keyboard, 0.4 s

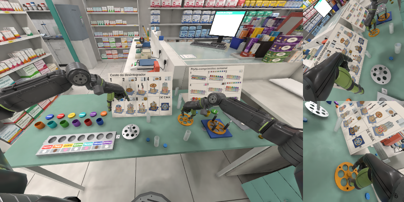R 233 515 442, 0 100 0, -76 0 65, 17, tips 15 24 124, 15 69 125, 6 44 75, -10 40 66, -22 39 59. L -165 353 384, 0 100 0, -72 0 -69, 65, tips 15 7 124, 15 -101 125, 6 -43 74, -10 -40 66, -21 -39 59. Base. Camera 555, 0 65 76, 100 0 0

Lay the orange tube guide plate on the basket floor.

R> f15 x1 L> x1
